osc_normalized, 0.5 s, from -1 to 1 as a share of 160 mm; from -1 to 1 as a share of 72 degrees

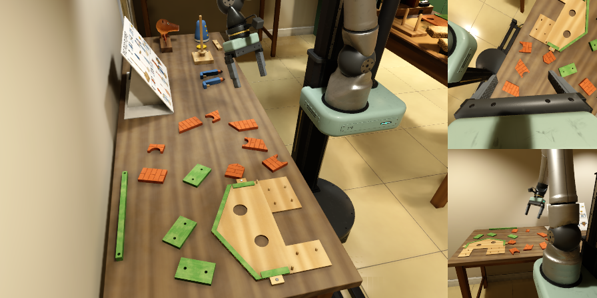R 79 -375 247, 38 20 -90, 54 -84 4, 110. Base. Camera 926 -638 690, -76 16 -63, 21 98 0

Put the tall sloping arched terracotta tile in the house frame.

[0.259, 0.182, -0.707, 0.079, -0.035, 0.368, -1.00, 0.000, 0.000, 0.000]
